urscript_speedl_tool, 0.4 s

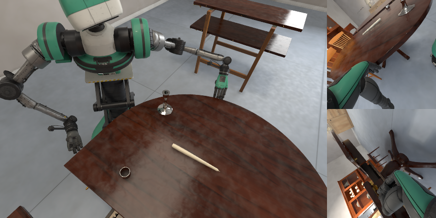R -445 828 422, 51 -58 -64, 7 76 -64, 0, tips 21 44 80, 18 48 124, 6 43 74, -10 40 66, -22 38 60. L 378 808 831, -1 100 -3, 26 4 96, 96, tips 15 12 123, 21 -106 124, 4 -101 126, -13 -108 121, -28 -104 102. Camera 1538, 3 76 65, 100 -3 0

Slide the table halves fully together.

speedl(in_tool([-0.025, 0.139, 0.062, 0.33, 0.57, -0.04]), a=5) # right
rq_move(255) # right
set_thumb([0.000, 0.000, 0.000]) # right
set_index([0.000, 0.000, 0.000]) # right
set_middle([0.000, 0.000, 0.000]) # right
set_ring([0.000, 0.000, 0.000]) # right
set_little([0.000, 0.000, 0.000]) # right
speedl(in_tool([0.013, -0.046, 0.000, 0.00, 0.00, 0.00]), a=5) # left
rq_move(0) # left
set_thumb([0.000, 0.000, 0.000]) # left
set_index([0.000, 0.000, 0.000]) # left
set_middle([0.003, -0.001, 0.000]) # left
set_ring([0.000, 0.000, 0.000]) # left
set_little([0.000, 0.000, 0.000]) # left
